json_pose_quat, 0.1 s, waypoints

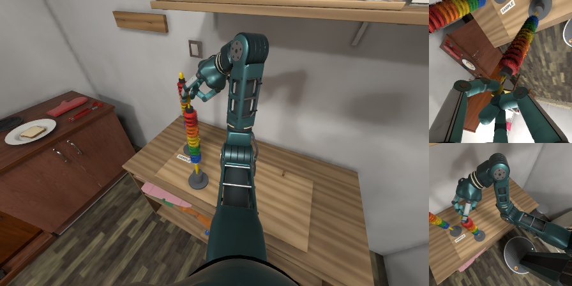R 510 291 506, -18 63 -76, -90 -42 -13, 20, tips 0 -11 144, -19 -11 99, -19 11 155. Base. Head 23 45. Camera 105 32 772, 65 28 -70, 40 -92 0
{"arm": {"position": [0.510, 0.291, 0.506], "rotation": [0.235, -0.802, 0.485, 0.257], "gripper": 0.020, "thumb": [0.000, -0.011, 0.144], "index": [-0.019, -0.011, 0.099], "middle": [-0.019, 0.011, 0.155]}, "base": [0.000, 0.000, 0.000], "head": [0.408, 0.780]}

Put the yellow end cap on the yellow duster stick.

{"arm": {"position": [0.511, 0.291, 0.498], "rotation": [0.235, -0.802, 0.485, 0.256], "gripper": 0.005, "thumb": [0.000, -0.007, 0.141], "index": [-0.018, -0.011, 0.099], "middle": [-0.013, 0.008, 0.153]}, "head": [0.407, 0.789]}
